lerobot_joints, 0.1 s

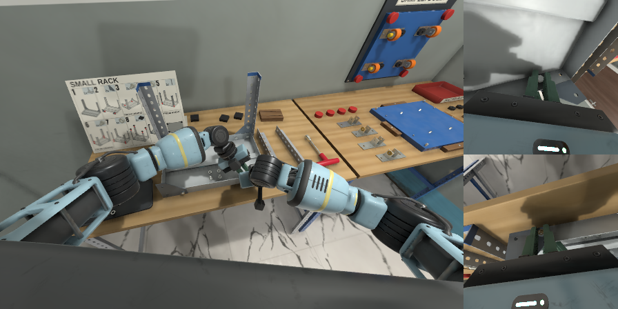R joints 69 22 -76 100 34 -80 57, 493 -37 24, 41 12 -90, -29 96 -1, 12. L joints 79 13 -77 60 98 -65 -133, 523 -26 23, -16 -58 -80, 24 -81 54, 12. Torso joints 478. Base. Head 5 49. Camera 141 6 576, 66 5 -75, 8 -100 0
{"right_j1.pos": 69.0, "right_j2.pos": 21.7, "right_j3.pos": -76.1, "right_j4.pos": 99.9, "right_j5.pos": 34.4, "right_j6.pos": -80.1, "right_j7.pos": 56.8, "right_grip.pos": 11, "left_j1.pos": 78.6, "left_j2.pos": 12.6, "left_j3.pos": -77.5, "left_j4.pos": 60.4, "left_j5.pos": 97.9, "left_j6.pos": -64.9, "left_j7.pos": -132.6, "left_grip.pos": 11, "t1.pos": 477.6, "forward.pos": 0.0, "left.pos": 0.0, "turn_left.pos": 0.0, "pan.pos": 4.6, "tilt.pos": 48.7}

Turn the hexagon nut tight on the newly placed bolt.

{"right_j1.pos": 62.1, "right_j2.pos": 29.6, "right_j3.pos": -66.8, "right_j4.pos": 99.9, "right_j5.pos": 49.6, "right_j6.pos": -59.8, "right_j7.pos": 50.2, "right_grip.pos": 0, "left_j1.pos": 78.6, "left_j2.pos": 12.5, "left_j3.pos": -77.4, "left_j4.pos": 60.6, "left_j5.pos": 98.3, "left_j6.pos": -65.3, "left_j7.pos": -132.9, "left_grip.pos": 2, "t1.pos": 476.4, "forward.pos": 0.0, "left.pos": 0.2, "turn_left.pos": 0.0, "pan.pos": 4.7, "tilt.pos": 48.7}
